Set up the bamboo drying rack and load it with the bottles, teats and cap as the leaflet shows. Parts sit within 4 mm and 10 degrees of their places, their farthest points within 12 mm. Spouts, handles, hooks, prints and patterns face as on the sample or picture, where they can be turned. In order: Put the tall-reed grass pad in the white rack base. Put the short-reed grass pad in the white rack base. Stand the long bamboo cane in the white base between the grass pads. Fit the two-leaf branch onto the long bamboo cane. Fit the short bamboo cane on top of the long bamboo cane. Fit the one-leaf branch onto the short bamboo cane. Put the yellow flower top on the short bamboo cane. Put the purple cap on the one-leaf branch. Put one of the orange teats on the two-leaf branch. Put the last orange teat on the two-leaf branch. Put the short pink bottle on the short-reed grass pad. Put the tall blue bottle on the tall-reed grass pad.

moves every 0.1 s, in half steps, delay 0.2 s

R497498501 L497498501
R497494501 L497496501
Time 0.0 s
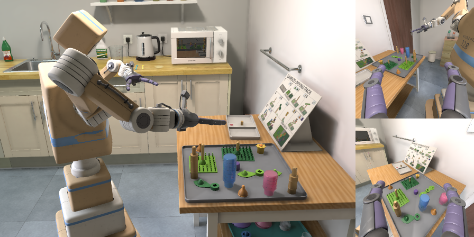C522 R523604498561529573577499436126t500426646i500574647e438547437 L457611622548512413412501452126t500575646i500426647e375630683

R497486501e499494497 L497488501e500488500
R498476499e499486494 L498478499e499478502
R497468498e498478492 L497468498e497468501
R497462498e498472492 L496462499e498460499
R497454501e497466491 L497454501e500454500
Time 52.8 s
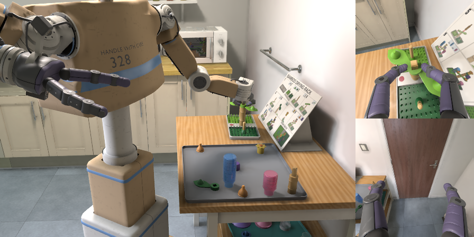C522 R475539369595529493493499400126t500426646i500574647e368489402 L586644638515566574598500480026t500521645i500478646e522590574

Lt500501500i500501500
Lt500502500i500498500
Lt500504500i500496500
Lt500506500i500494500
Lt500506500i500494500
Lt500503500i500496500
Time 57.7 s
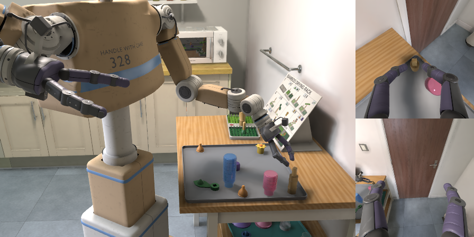C522 R475539369595529493493499400126t500426646i500574647e368489402 L599645497551574457436500423030t500524646i500477646e512595558

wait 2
L506510499
L511524495
L514530490
L514530490t500495500i500504500
L513528492
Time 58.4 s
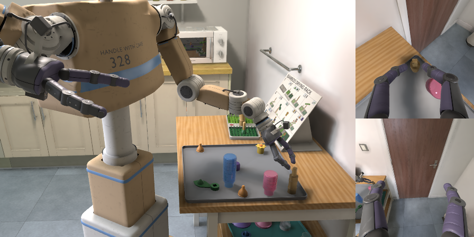C522 R475539369595529493493499400126t500426646i500574647e368489402 L601649496551574457436500423030t500524646i500477646e514595557

L511522495t500494500i500504500
L504510498t500494500i500504500
L500502500500498500500t500495500i500504500
Lt500495500i500504500
Lt500495500i500504500
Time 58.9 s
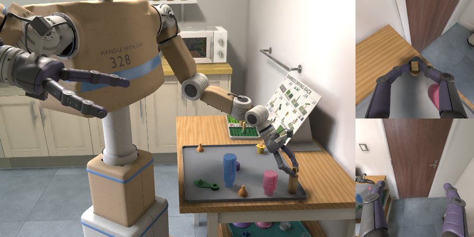C522 R475539369595529493493499400126t500426646i500574647e368489402 L603655494551574457436500423019t500517646i500481646e518592553

Lt500495500i500504500
Lt500499500i500501500
L498496506t500492496i500513495
L495488518t500483491i500525487
L488478535t500477487i500533481
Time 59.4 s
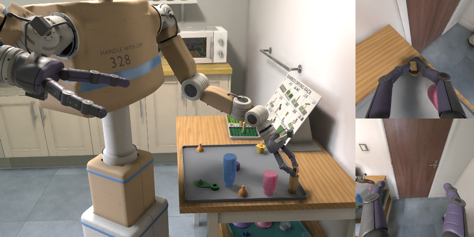C522 R475539369595529493493499400126t500426646i500574647e368489402 L603655493552574458437500422010t500512647i500484647e518592553

L480476564
L475478592498498499500e462520569
L474480606i500532482
L473480610500498500500
L473478610500496500500
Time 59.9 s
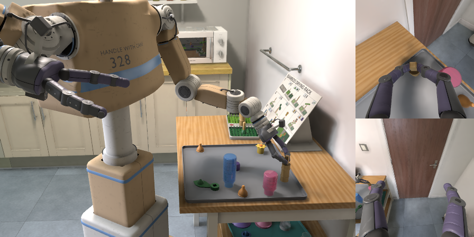C522 R475539369595529493493499400126t500426646i500574647e368489402 L600651506552574458438500422007t500510645i500486646e511596563

L476478609500494500500
L478476609499492502500
L479474612499492502500
L480472610500490500500e475488561
L481470608500490500500e477484562
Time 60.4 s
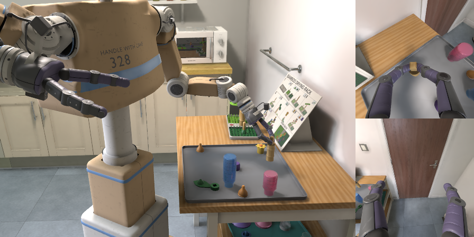C522 R475539369595529493493499400126t500426646i500574647e368489402 L593644538555574461442500419007t500510645i500486646e501597580

L482470607499488502500e479482556
L484468608499488502500
L486464609500486500500
L486464609500486500500
L487464607500486500500
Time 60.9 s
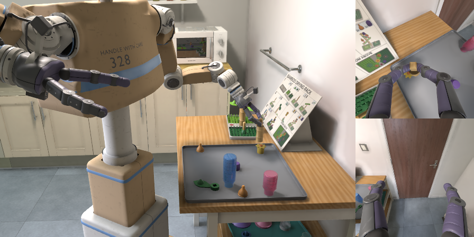C522 R475539369595529493493499400126t500426646i500574647e368489402 L589638564558574466450500414007t500510645i500486646e494593596

L489462604500484500500
L491462605500484500500
L494462605500484500500
L495460606500482500500
L495460606502480501500
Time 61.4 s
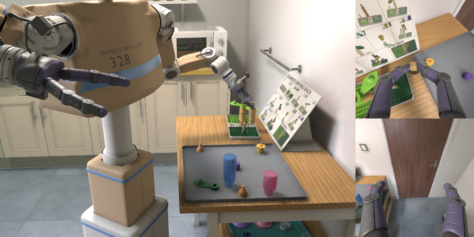C522 R475539369595529493493499400126t500426646i500574647e368489402 L586627596563574475464499407007t500510645i500486646e490586608

L495460606502480501500
L498460605500480500500
L499462604500480500500
L499468597502480501500
L499482575502482501500
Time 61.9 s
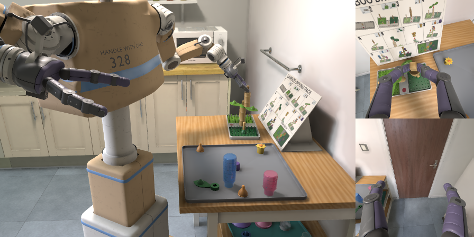C522 R475539369595529493493499400126t500426646i500574647e368489402 L585617625566574486480499402007t500510645i500486646e490576618

L499494550500486500500
L499498526
hold
L498498499503498499500
hold
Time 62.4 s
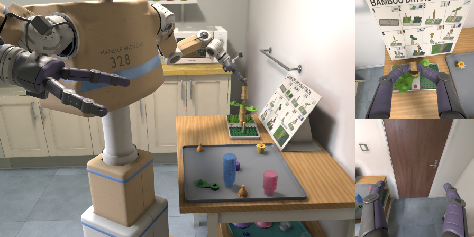C522 R475539369595529493493499400126t500426646i500574647e368489402 L586614640567574493492498400007t500510645i500486646e492571623

hold
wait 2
L498496499
L498496496
hold
hold
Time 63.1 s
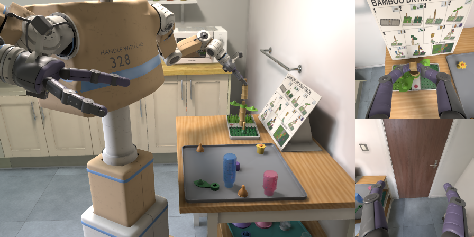C522 R475539369595529493493499400126t500426646i500574647e368489402 L586614639567574495492500400007t500510645i500486646e491571622

hold
L497504498502500501500
L495512497504500501500
L497518498
L496522499
L497524501
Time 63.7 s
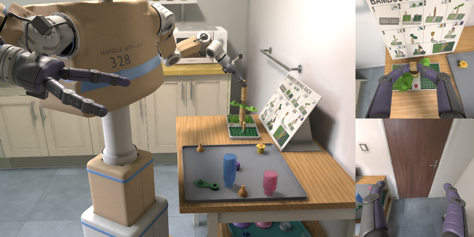C522 R475539369595529493493499400126t500426646i500574647e368489402 L585616639566575496492501400007t500510645i500486646e491572621

L498524499
L498528499
L496528499
L497526501
L496526499
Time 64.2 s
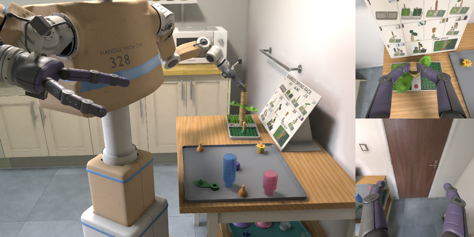C522 R475539369595529493493499400126t500426646i500574647e368489402 L585622639567574496493502400006t500510645i500486646e490575620

L496526499
L497524501499500504500
L499518502
L499510502
L500504500
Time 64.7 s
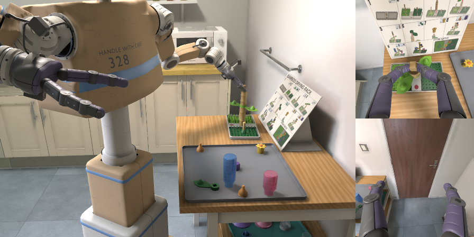C522 R474539369595529493493499400126t500426646i500574647e368489402 L585623639568573497493503400006t500509645i500486645e490576619

L500500500
L500500500
L500500500
hold
hold
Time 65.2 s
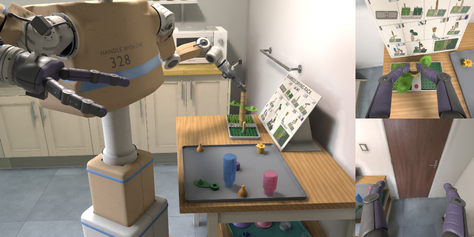C522 R475539369595529493493499400126t500426646i500574647e368489402 L585622639567574497493502400006t500509645i500486645e490575619

Lt500489495i500517493
Lt500500499i500501500
Lt500502500i500498500
Lt500504500i500496500
Lt500508500i500494500
Lt500510500i500493500
Lt500507501i500497501
Lt500503501
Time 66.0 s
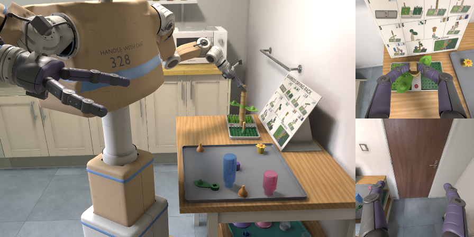C522 R475539369595529493493499400126t500426646i500574647e368489402 L585623639566575496493502400016t500515645i500482646e490575619

hold
hold
hold
L486492500
L468488500
L445480499
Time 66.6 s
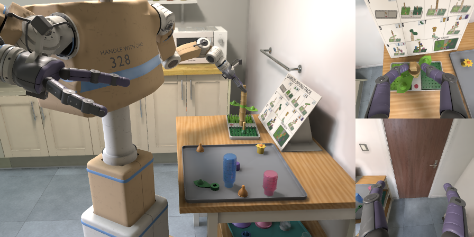C522 R475539369595529493493499400126t500426646i500574647e368489402 L585623639566575496492502400025t500521646i500479647e490575619

L433478488499502497500
L453490456498508496500
L486508425498514496500t500506500i500494500
L513524410498516499500t500512500i500488500
L525532408498516503500
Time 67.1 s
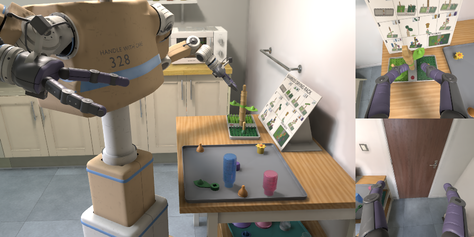C522 R475539369595529493493499400126t500426646i500574647e368489402 L573620633568573494489502401026t500521646i500479647e479578617

L523540407500518507500t500507500
L518542410502518508500
L512546411502518508500
L508550411500518510500
L503556415502518511500
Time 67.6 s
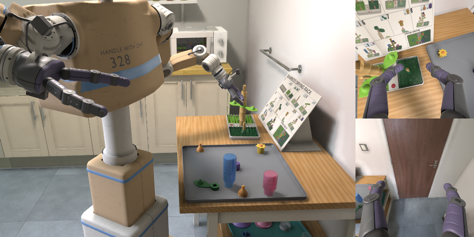C522 R475539369595529493493499400126t500426646i500574647e368489402 L578630608563576484474501403049t500533646i500467647e482585610

L501560421504516512500
L500562430504514512500
L499562438504514512500
L499554458503512509500
L501538477503508507500
